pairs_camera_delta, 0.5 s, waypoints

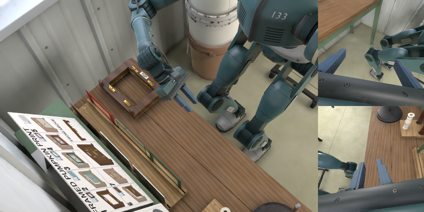R 105 -5 1270, 65 68 33, -54 72 -43, 26. L 576 39 1287, -73 5 68, 38 -80 47, 110. Base. Camera 1307, -9 -47 -88

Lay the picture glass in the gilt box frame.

R: position x=+0 y=+0 z=+0 | L: position x=+0 y=+0 z=+0 | base forward=+80 left=-24 turn_left=-7.7
